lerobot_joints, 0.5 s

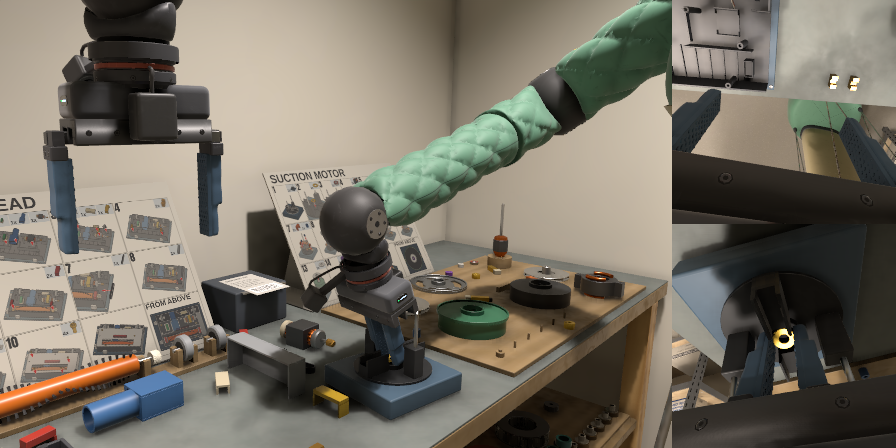R joints 64 17 -107 104 60 -93 5, 530 38 876, -1 -34 -94, 100 0 -1, 19. L joints 50 85 -72 138 71 -78 55, 456 407 1107, 0 0 -100, 0 -100 0, 110. Torso joints 930. Base. Camera -29 580 1204, 77 -61 -18, -62 -79 1
{"right_j1.pos": 63.5, "right_j2.pos": 17.3, "right_j3.pos": -107.4, "right_j4.pos": 104.0, "right_j5.pos": 59.8, "right_j6.pos": -93.4, "right_j7.pos": 5.2, "right_grip.pos": 17, "left_j1.pos": 49.9, "left_j2.pos": 85.2, "left_j3.pos": -72.2, "left_j4.pos": 138.5, "left_j5.pos": 70.6, "left_j6.pos": -77.9, "left_j7.pos": 54.9, "left_grip.pos": 100, "t1.pos": 929.6, "forward.pos": 0.0, "left.pos": 0.0, "turn_left.pos": 0.0}

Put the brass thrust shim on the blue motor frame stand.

{"right_j1.pos": 63.4, "right_j2.pos": 17.2, "right_j3.pos": -107.4, "right_j4.pos": 103.8, "right_j5.pos": 59.8, "right_j6.pos": -93.3, "right_j7.pos": 5.1, "right_grip.pos": 31, "left_j1.pos": 49.9, "left_j2.pos": 85.2, "left_j3.pos": -72.2, "left_j4.pos": 138.5, "left_j5.pos": 70.7, "left_j6.pos": -77.9, "left_j7.pos": 54.8, "left_grip.pos": 100, "t1.pos": 929.5, "forward.pos": 0.0, "left.pos": 0.0, "turn_left.pos": 0.0}
